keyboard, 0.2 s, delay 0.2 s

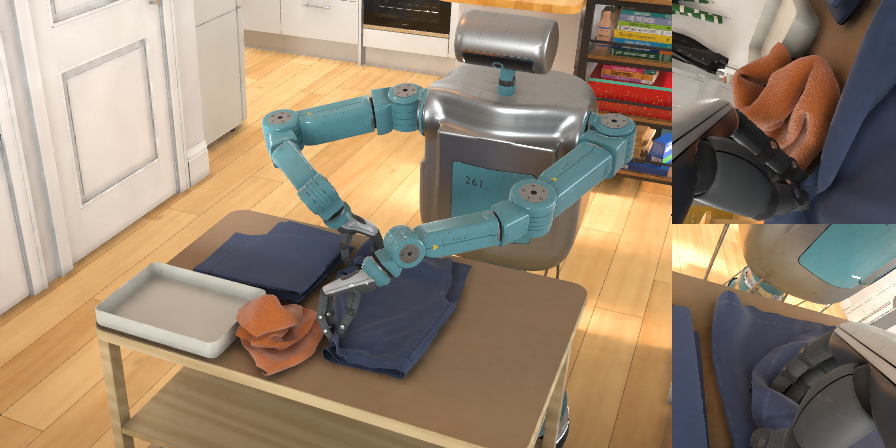R 54 1002 1692, 0 100 0, 94 0 33, 35, tips 15 22 124, 21 72 125, 4 72 125. L -5 993 1402, -18 90 -40, 98 13 -15, 0, tips 15 -37 126, 23 -51 126, 5 -50 127. Base. Camera 1829, 0 47 88, 100 0 0

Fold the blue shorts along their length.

R> x11 thumb 0 2 0 index 0 -2 0 middle 0 -3 0
